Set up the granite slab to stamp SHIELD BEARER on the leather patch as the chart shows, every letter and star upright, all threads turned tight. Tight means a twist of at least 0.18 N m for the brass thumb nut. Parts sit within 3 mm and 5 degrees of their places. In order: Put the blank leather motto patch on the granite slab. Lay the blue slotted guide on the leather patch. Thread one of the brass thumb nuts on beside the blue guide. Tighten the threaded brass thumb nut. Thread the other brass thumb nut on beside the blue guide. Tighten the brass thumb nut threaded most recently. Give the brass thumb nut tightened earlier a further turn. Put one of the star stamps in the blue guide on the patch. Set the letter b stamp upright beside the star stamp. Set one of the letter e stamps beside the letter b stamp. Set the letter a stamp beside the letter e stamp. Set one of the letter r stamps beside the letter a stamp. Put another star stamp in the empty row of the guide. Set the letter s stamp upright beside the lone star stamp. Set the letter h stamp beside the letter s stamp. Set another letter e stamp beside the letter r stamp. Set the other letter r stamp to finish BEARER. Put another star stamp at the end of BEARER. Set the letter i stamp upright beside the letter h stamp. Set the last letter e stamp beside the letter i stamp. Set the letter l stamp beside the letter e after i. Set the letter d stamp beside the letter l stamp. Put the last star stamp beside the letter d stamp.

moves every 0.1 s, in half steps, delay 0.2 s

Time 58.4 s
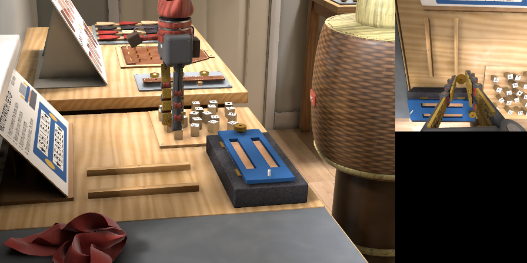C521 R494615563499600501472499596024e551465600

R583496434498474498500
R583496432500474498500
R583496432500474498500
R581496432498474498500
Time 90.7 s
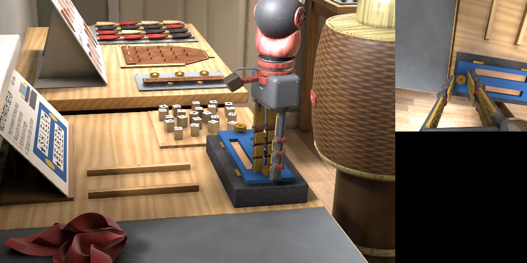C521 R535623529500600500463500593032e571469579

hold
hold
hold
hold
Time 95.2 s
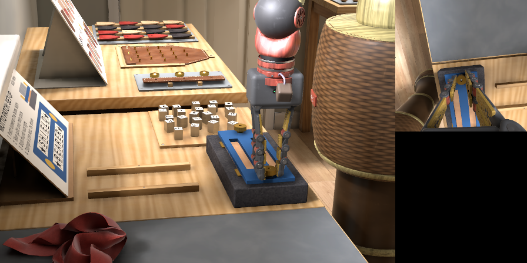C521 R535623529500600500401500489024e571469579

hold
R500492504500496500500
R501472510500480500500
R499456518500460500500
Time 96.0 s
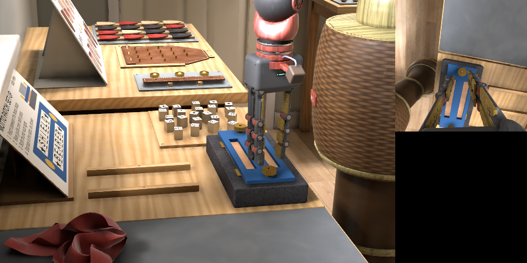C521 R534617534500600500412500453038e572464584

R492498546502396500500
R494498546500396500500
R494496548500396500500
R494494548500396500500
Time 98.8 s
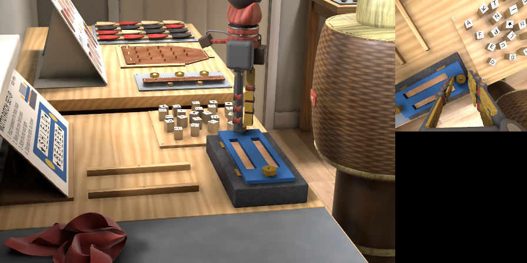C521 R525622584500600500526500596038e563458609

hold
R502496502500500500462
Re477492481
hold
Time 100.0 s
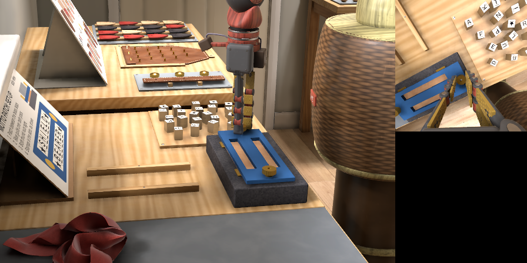C521 R525623584500600500526500596024e561459608

R504496502500544500500
R502496502500584500500
R502496502500602500500
R502496502500606500500
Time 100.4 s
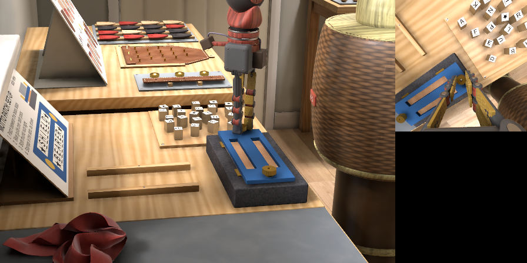C521 R525623584500600500554500584023e562459608

R502496502500608500500
R502496502500608500500
R502496502500606500500
R502496500502606500500
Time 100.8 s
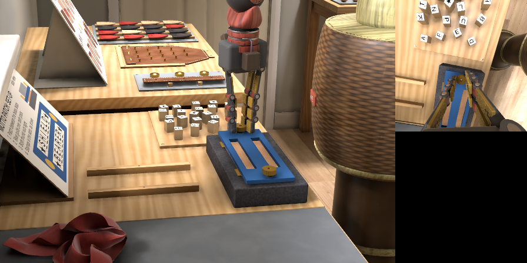C521 R525623584500600500595500531023e561459608

R502496500502608500500
R502496500500608502500
R502496502498608502500
R502496502500606502500
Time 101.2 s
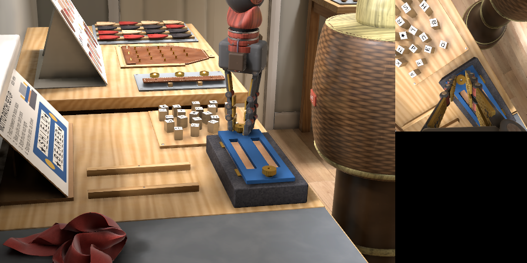C521 R525623584500600501589500455023e561459608

R502496502500606502500
R500496502500608502500
R500496502500608500500
R500496502500608500500
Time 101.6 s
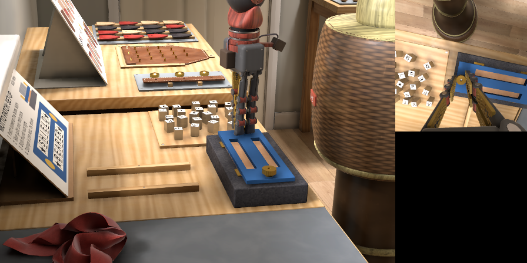C521 R525623584500600500531500405023e562459608

R500496502500608502500
R500496502500608502500
R502496502500608502500
R502496502500602500500
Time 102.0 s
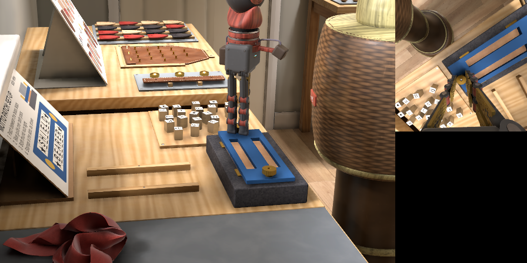C521 R525623584500600500447500415023e562459608

R500496502500566500500
R498494504500528500500
hold
hold
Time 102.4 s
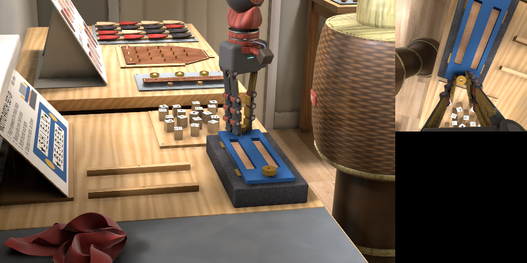C521 R525623584500600500414500449024e562459608

R500494502500544502500
R500494502500580502500
R502496502500562502500
R500496504500526500500
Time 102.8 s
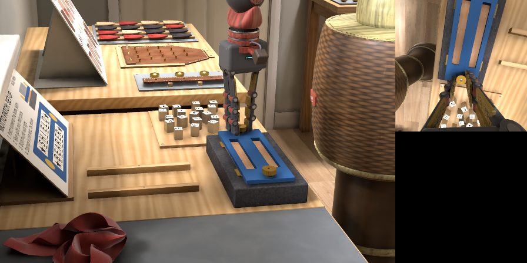C521 R525623584500600500405500468024e562459608

hold
hold
R500496502502500500510
R500496502502500500508
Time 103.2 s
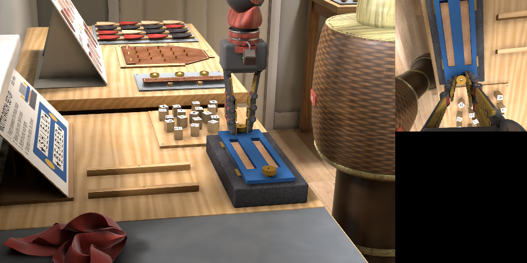C521 R525623584500600500401500487023e562459608

hold
hold
hold
hold
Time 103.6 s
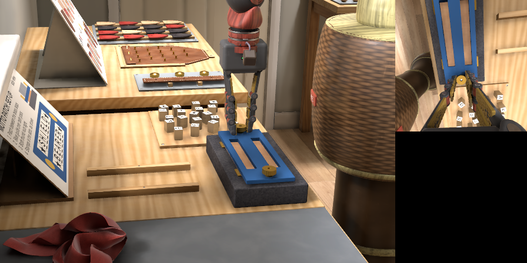C521 R525623584500600500401500488024e562459608

R504492504
R501468516
R498448534500498502496
R492458569
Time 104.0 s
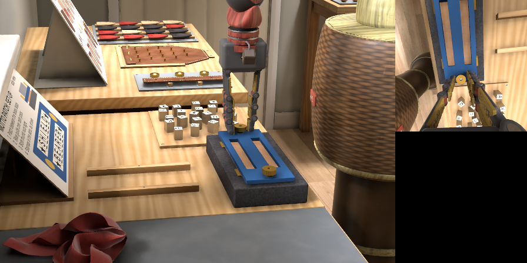C521 R525621585500600501401500487031e563457609

R487482599500498500500
R482496613500498498500
R480498613
R484498613502498500500
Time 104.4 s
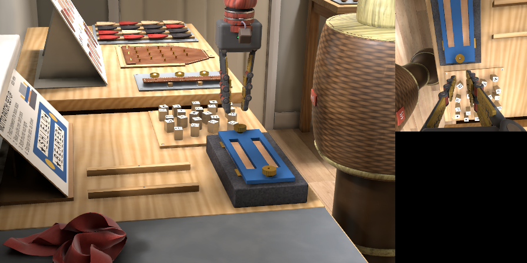C521 R521616603500600500401500486028e564452621

R484498615
R484498615502498500500
R484498615502498500500
R482502613502498502500
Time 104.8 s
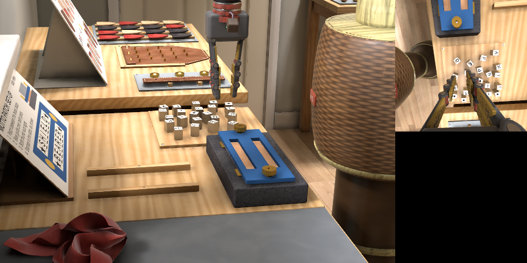C521 R517616627500600499401500485028e561452635

R483512607502498502500
R490538575502498500500
R496558536
R501544510
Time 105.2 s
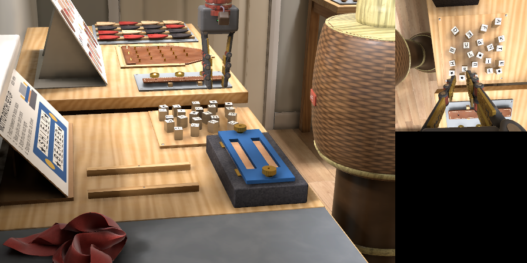C521 R513618647500600499401499484028e559453645

R500516502
R502498500
hold
hold
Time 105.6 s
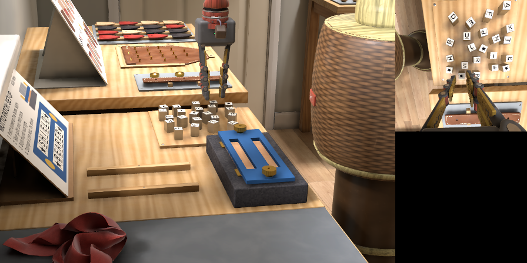C521 R513625649500600500401500483028e552459648

hold
hold
R500500500
hold
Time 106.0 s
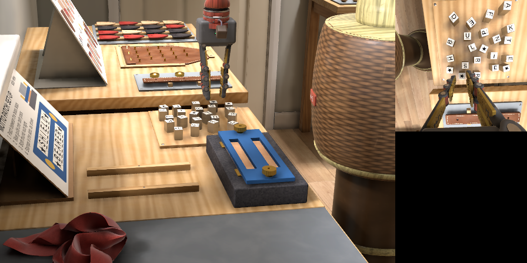C521 R513625649500600500401500483028e552459647

hold
hold
R498504502
R494512500
R496516500
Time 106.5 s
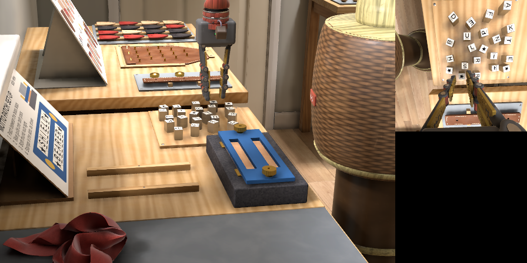C521 R512626649500600500401500483028e551460647

R500516500500500500486
R502508502
R502502502
hold
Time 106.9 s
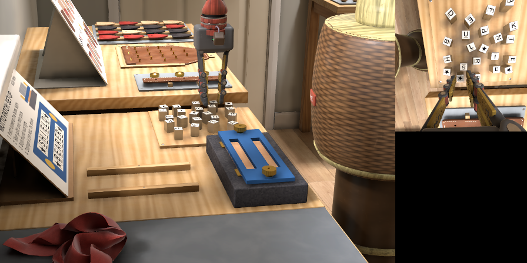C521 R512630649500600500401500483028e549462647

hold
hold
hold
hold
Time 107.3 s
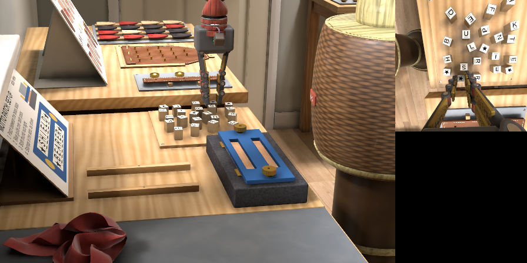C521 R512630649500600500401500483019e549463647

R500498500500500500493
R500498500500500500504
hold
R502498502
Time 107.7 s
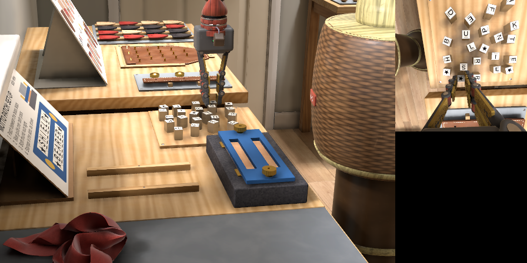C521 R512630649500600500401500483018e549463647

R502492502
R502466502
R502434498
R505412486
R512412467
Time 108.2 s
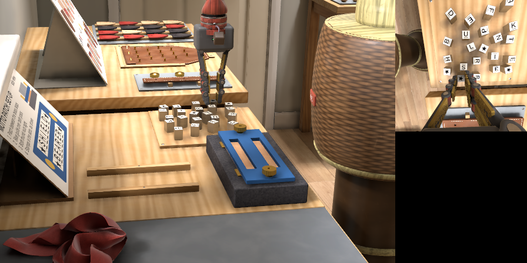C521 R511626649500600500401500483018e553458647

R517438437
R523472409
R525494395
R527498393
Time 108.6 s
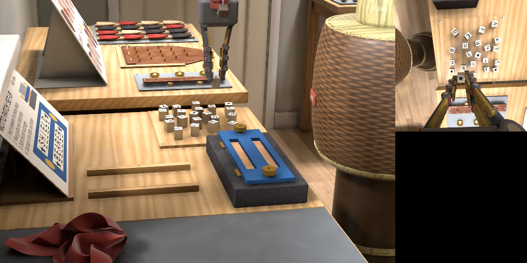C521 R514611642499600500401499483018e562449643

R529498394498500500500
R529498396
R529498396
R527498395
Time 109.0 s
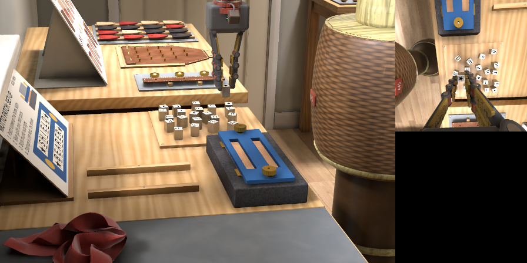C521 R519611619500600501401500483018e566448630

R527498393
R527498394
R529498394
R529498394
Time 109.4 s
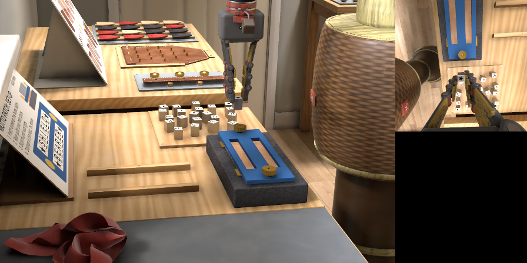C521 R525611594499600501401500483018e570450616

R529498394
R527498394
R527498394
R527498394
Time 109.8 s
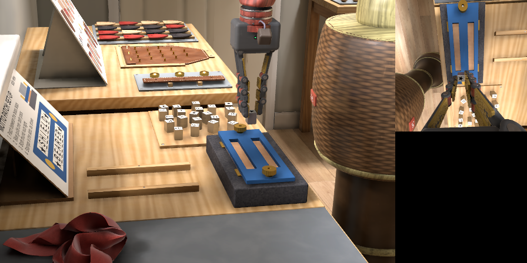C521 R530611574499600501401500483018e572451607

R527500395
R527504400
R519524433
R510540469
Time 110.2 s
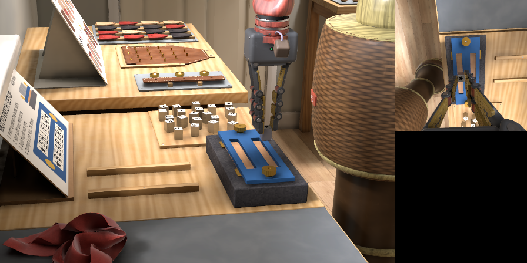C521 R536611552500600501401500483018e575455595

R504532494
hold
hold
hold
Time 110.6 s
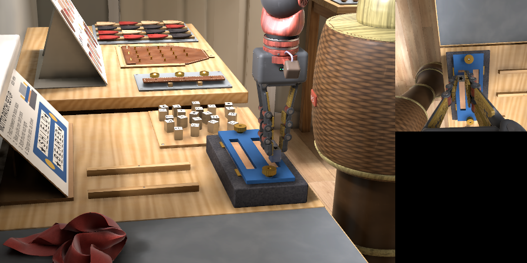C521 R538618542500600501401500483018e574460588

hold
hold
R502504502500498502500
R502508504500498504500
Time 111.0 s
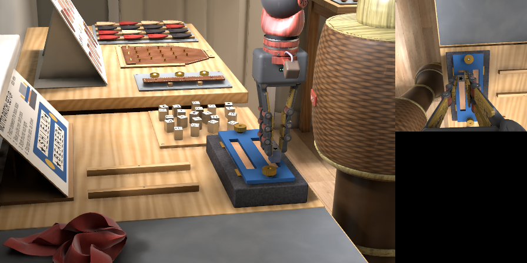C521 R538617542500600500401500483018e574460588

R504512502
R504510498
R502508494
R502502494498500500500
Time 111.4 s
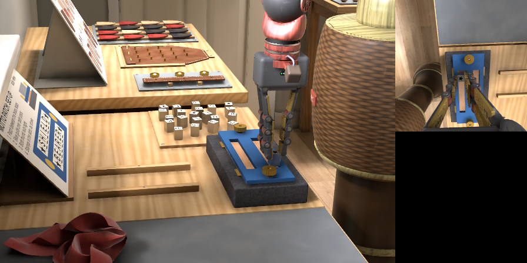C521 R539620542498600500402498482018e574461587

R502500498
R502502500
hold
hold
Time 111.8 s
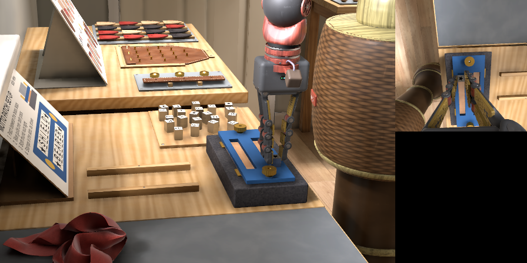C521 R539621541499600500402499482018e573463586

R502502500500500500510
hold
hold
R502502500
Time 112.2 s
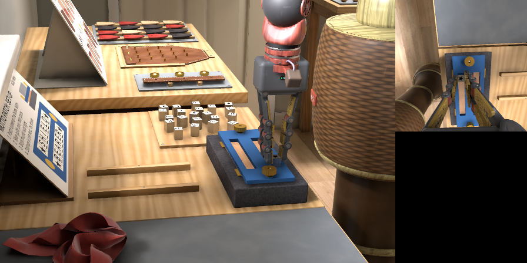C521 R539621541499600500402499482018e573463585

hold
hold
R501486512
R497466528500504498500
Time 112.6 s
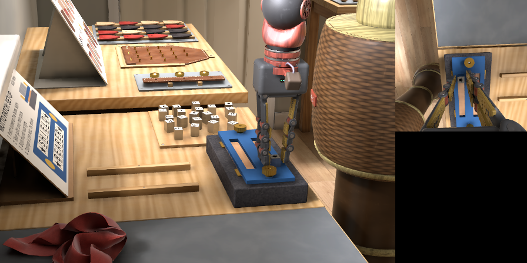C521 R538622541499600500402499482028e573463585

R493462552500508498500
R486476583500512498500
R485492605502514500500
R484496609502516500500
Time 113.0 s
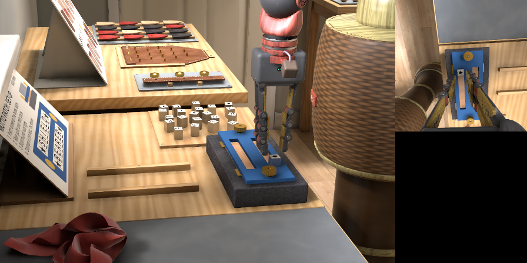C521 R537617546499600500401499485028e574459590

R483496607500516500500
R483498607500516500500
R484498609502516502500
R484496609502516502500
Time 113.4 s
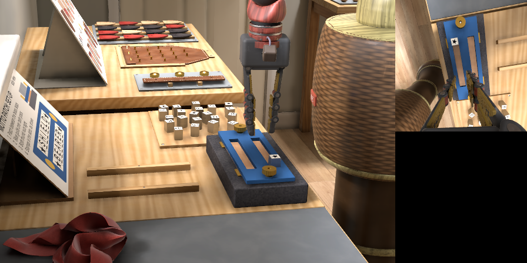C521 R533616568500600500400500496028e571455602

R484496609502514500500
R484496609502514500500
R483496607502516502500
R483496607502516502500
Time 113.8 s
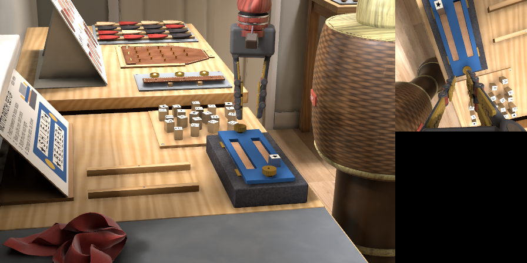C521 R529616591500600499400500507028e567452614

R483500607502516500500
R481506607504516500500
R486522587504512502500
R493548550502506502500
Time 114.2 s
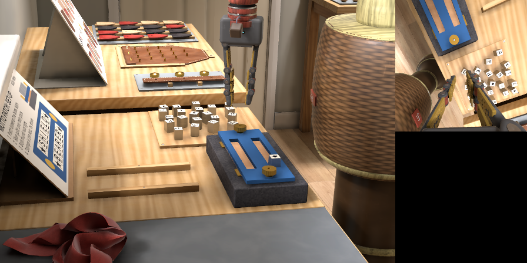C521 R525616613500600499402500519028e565451627

R499550520
R500526504
hold
hold
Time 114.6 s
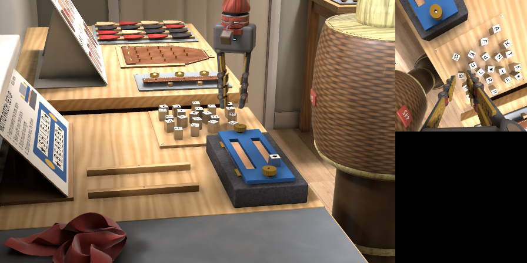C521 R523625626500600500403500525028e557457632

hold
R500498502
R500500502
R502506502
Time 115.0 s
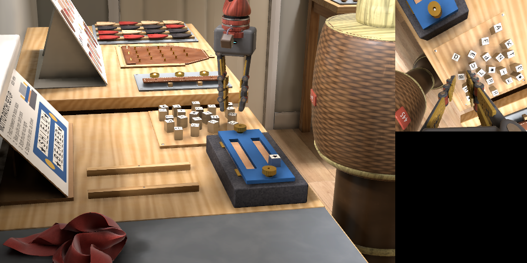C521 R523625626500600500403500524028e557457632

R502514504
R502516504
R502514502500500500485
R500508500
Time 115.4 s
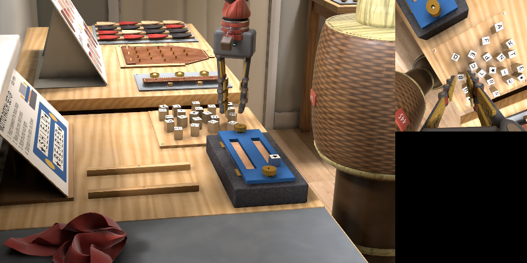C521 R523627626500600500403500524028e555459632

R502504502
R502500502
hold
hold
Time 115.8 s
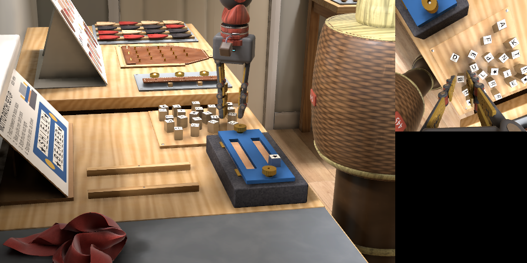C521 R523630626500600500403500524028e553461632

hold
hold
R502498502500500500493
R502498502500500500504
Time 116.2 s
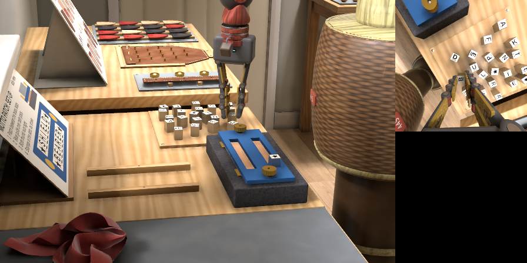C521 R523630626500600500403500524018e553461632

hold
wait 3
R504496502
hold
hold
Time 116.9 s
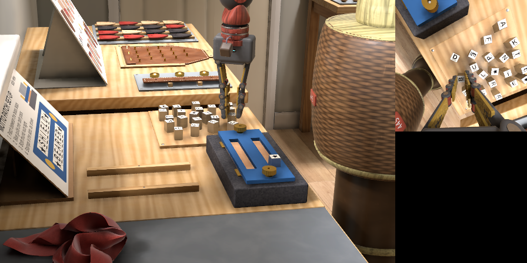C521 R523630626500600500403500524018e553461632

hold
R502466502
R502434500500498500500
R501412488500482500500
R507414472500460500500
